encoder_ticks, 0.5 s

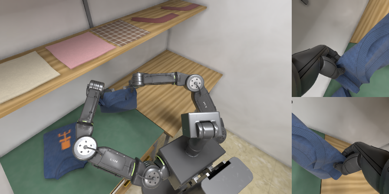R joints 134 0 -115 73 103 -73 80, 563 64 1082, 1 5 -100, 98 -19 0, 7, tips 19 33 103, 16 55 105, 4 51 104, -11 47 101, -23 49 92. L joints 126 47 -107 83 95 -70 24, 606 255 1083, 1 5 -100, -98 19 0, 8, tips 11 -33 103, 18 -54 105, 3 -52 105, -11 -50 103, -23 -49 92. Torso joints 597. Base. Camera -43 316 1766, 56 -34 -75, -49 -87 2
3573,2051,742,2882,3218,1220,2955,7,19,33,103,16,55,105,4,51,104,-11,47,101,-23,49,92,3482,2579,831,2989,3132,1252,2325,8,11,-33,103,18,-54,105,3,-52,105,-11,-50,103,-23,-49,92,597,0,0,2048

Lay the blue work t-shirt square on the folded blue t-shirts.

3573,2056,741,2885,3218,1222,2954,0,16,54,93,17,40,100,4,45,102,-11,45,101,-23,49,92,3482,2575,831,2987,3131,1251,2328,0,15,-54,93,17,-39,100,3,-45,102,-11,-48,102,-23,-49,92,597,-4,8,2138
